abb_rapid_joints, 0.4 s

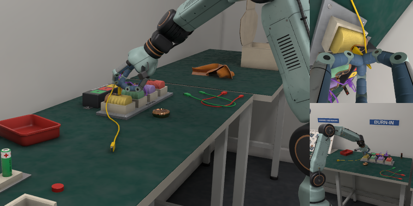R joints 27 6 100 49 31 -62, 588 -182 88, 66 2 -75, 75 2 66, 0, tips 0 -4 132, 8 5 134, -8 5 134. Torso joints 27. Base. Camera -41 950 381, 40 -88 -26, -91 -42 3
MoveAbsJ [26.7,5.9,100.4,49.0,31.2,-61.5], vmax, fine, tool0;
g_MoveTo 0.0;
Set_thumb [0.0,-4.1,131.9];
Set_index [7.6,5.1,133.6];
Set_middle [-7.9,4.7,133.6];
Set_torso [27.1];
Set_base [0.0,0.0,0.0];

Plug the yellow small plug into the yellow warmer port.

MoveAbsJ [26.5,6.5,100.3,48.7,31.2,-61.2], vmax, fine, tool0;
g_MoveTo 24.5;
Set_thumb [0.0,14.7,113.2];
Set_index [-20.3,-11.3,101.6];
Set_middle [20.2,-11.5,101.6];
Set_base [-0.2,0.0,0.0];
